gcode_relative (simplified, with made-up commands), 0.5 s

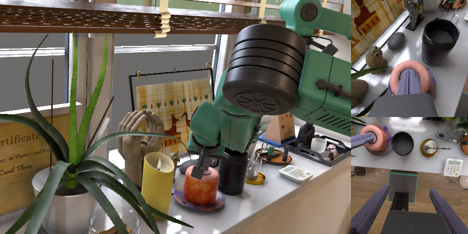R 427 -61 266, 0 0 -100, 0 -100 0, 80. L 534 87 101, 41 -54 -73, -81 -58 -2, 0. Camera 4 776 497, 65 -69 -30, -70 -70 10

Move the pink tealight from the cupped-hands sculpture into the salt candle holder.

T2 G91 G1 X0.6 Y0.6 Z-11.4 A0.0 B0.0 C0.0 S0.4
